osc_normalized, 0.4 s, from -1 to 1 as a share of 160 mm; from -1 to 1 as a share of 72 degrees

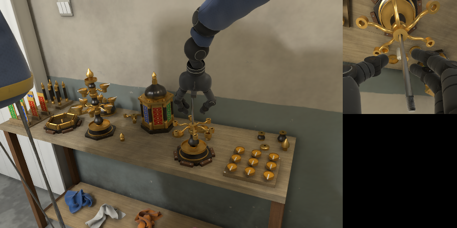R 682 -208 197, 26 26 -93, -51 85 9, 39, tips 0 -32 176, 15 29 178, -15 30 178. Camera -69 -799 643, 65 62 -44, 67 -74 -6

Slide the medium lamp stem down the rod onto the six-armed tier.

[0.473, -0.219, 0.059, -0.045, 0.047, -0.080, 0.50, 0.000, -0.006, 0.007, 0.000, 0.015, 0.007, 0.000, 0.015, 0.006]
